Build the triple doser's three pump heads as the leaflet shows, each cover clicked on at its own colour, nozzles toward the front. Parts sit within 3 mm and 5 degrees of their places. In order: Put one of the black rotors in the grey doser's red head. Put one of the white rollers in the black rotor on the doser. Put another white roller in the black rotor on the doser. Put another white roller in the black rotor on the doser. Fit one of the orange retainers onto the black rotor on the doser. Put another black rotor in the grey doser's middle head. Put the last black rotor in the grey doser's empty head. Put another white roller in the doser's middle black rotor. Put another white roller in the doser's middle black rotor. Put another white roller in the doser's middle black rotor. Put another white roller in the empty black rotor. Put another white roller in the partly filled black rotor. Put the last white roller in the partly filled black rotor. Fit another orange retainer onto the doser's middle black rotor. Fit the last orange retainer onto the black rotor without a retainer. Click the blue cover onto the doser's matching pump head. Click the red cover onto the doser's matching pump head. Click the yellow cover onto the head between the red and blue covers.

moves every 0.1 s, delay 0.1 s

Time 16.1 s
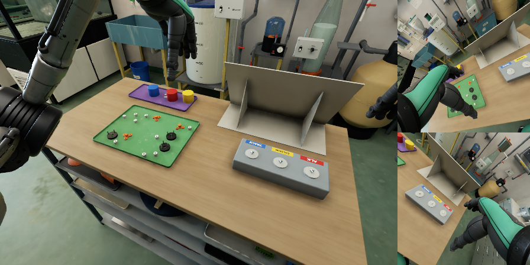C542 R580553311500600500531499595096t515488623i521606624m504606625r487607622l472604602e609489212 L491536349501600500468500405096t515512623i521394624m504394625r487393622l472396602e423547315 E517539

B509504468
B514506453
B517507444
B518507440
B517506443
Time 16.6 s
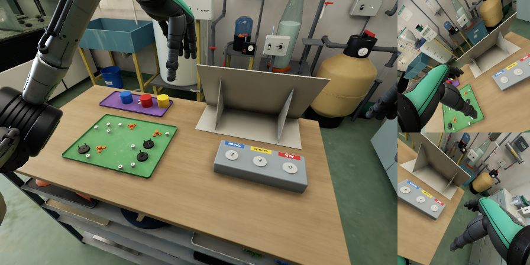C542 R580553311500600500531500595096t515488623i521606624m504606625r487607622l472604602e610489213 L491536349501600500468500405096t515512623i521394624m504394625r487393622l472396602e421547312 E517539

B514505452
B509504467
B504502485
hold
hold
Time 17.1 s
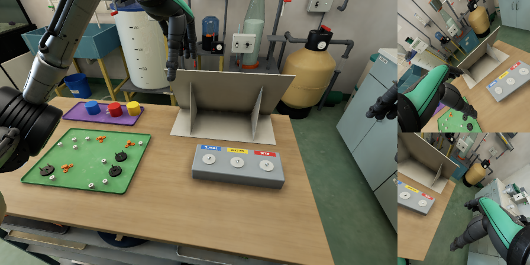C542 R580553311500600500531500595096t515488623i521606624m504606625r487607622l472604602e609489212 L491536348500600500468500405096t515512623i521394624m504394625r487393622l472396602e422547314 E517539

hold
hold
hold
Lm500501500
Li498500500m500515500r500508501l500501501
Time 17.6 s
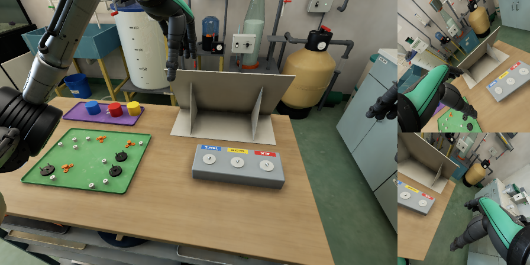C542 R580553311500600500531500595096t515488623i521606624m504606625r487607622l472604602e609489212 L491536348500600500468500405096t515512623i521394624m504394625r487393622l472396602e423547314 E517539

Li496500500m500547485r500538496l502520507
Li495500500m501555465r502563471l505552499
Lm502543453r502555450l507563471
Li498500500m502519463r502528451l505543452
Lr501505472l502514460
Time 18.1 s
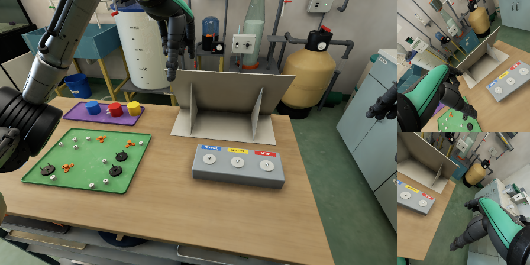C542 R580553311500600500531500595096t515488623i521606624m504606625r487607622l472604602e609489212 L491536349501600500468500405072t515512623i516396624m505454585r489459585l478457590e423547315 E517539

Ll501500484
Lr500500497l501500498
R501499499 L498500500t500495501i499505501r500500498l500500497
R503497496 L495500501t500489501i500511501e492497498
R508498492 L489505503500501500500t500488501i500512501e480495493
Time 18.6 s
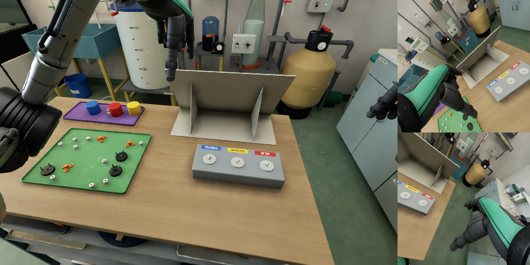C542 R580553311500600500531500595096t515488623i521606624m504606625r487607622l472604602e609489212 L490536349501600500468500405067t515510624i515398625m506457574r490460566l479461561e422547315 E517539

R514502486 L482513505500502500500t500489500i500513496e470498487
R521506480 L476523506500503500500t500490494i500513487l501500500e465505481
R526511475 L471531507500504500500t500488487i500507493
R526513476 L472531507500504500500t500494492i500503492
R521512480 L478526506500503500500t500498494i500502495
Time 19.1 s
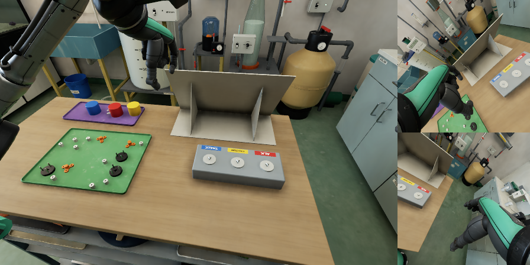C541 R590556301500600501531499595096t515488623i521606624m504606625r487607622l472604602e616502200 L478548352500600500464500407038t516490616i515417616m506457574r490460566l479461560e407549307 E517539

R516510485e506533483 L482522505500502500500t500498498i500503498
R514510487e496505482 L482521506500502500500t500499497i500501499
R515511485498500499500e489484478 L477528507500503500500t500496499i500503500
R515513484 L471535508500504500500t500493500i501507498m500500497r500500497l500500498
R511512487 L468539508500505500500t500500499i500499499m500499500r501500500l500499500
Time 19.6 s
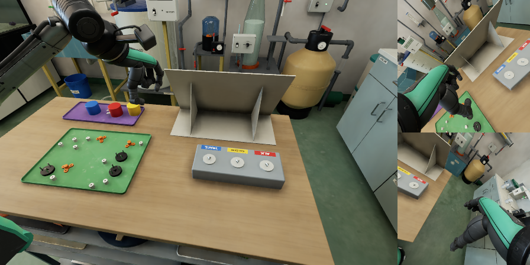C542 R599562292500600500531500595096t515488623i521606624m504606625r487607622l472604602e617513188 L467562356500600500459500409033t516487612i515421612m506457574r490460566l479461560e393551294 E517539

R507509492500500500500 L469540508500505500500t500502498r500500501l500500501
R504505497 L470540508500505501500m500500502l500500501
L471540508500505500500
L471541508500504500500
L470541508500504500500
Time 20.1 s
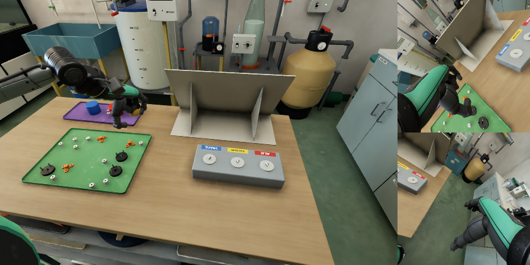C542 R602565290500600500531500595096t515488623i521606624m504606625r487607622l472604602e613509184 L450584361500600499450499413034t516487611i515419611m506456575r490460566l478461560e380541279 E517539

L470541508500505500500
L471541508501505500500
L473541508501504500500
L474540507500504500500
L478536506500504500500
